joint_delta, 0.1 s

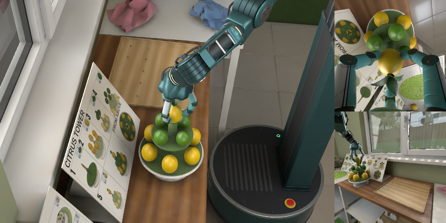R joints -51 54 33 -38 -99 -74, 465 376 250, 0 0 -100, -55 83 0, 43, tips 0 -30 151, 26 15 152, -26 15 152. Torso joints 830. Base. Camera 503 1354 1320, -1 -68 -74, -100 -2 4

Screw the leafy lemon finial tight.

R502520462509495536499i501500500m499500501 B500500500
